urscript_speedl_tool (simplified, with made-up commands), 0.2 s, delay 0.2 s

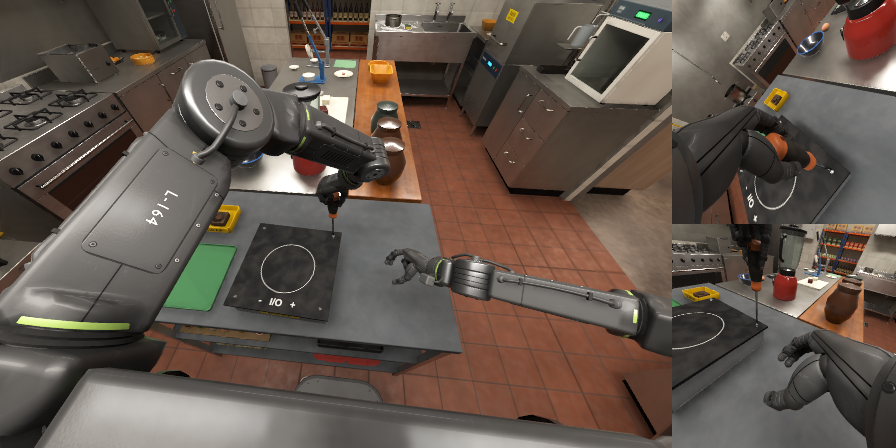R 152 550 273, -52 85 -5, -11 -1 99, 44, tips 13 11 105, 20 68 105, 6 68 105, -8 34 55, -18 33 50. L -10 460 446, 1 100 0, 92 0 -39, 26, tips 13 -19 104, 21 -56 105, 5 -57 106, -9 -36 47, -18 -35 43. Base. Head 6 51. Camera 723, 0 78 62, 100 0 0

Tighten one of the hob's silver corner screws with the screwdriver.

right: speedl(in_tool([0.000, 0.000, 0.000, 0.00, 0.00, 0.00]), a=5)
right: rq_move(115)
right: set_thumb([0.000, 0.000, 0.000])
right: set_index([0.000, 0.000, 0.000])
right: set_middle([0.000, 0.000, 0.000])
right: set_ring([0.000, 0.000, 0.000])
right: set_little([0.000, 0.000, 0.000])
left: speedl(in_tool([-0.002, 0.006, 0.007, 0.00, 0.00, 0.00]), a=5)
left: rq_move(221)
left: set_thumb([0.000, 0.000, 0.000])
left: set_index([0.000, 0.000, 0.000])
left: set_middle([0.000, 0.000, 0.000])
left: set_ring([0.000, 0.000, 0.000])
left: set_little([0.000, 0.000, 0.000])
set_base([0.000, 0.000, 0.00])
set_head([0.00, 0.00])
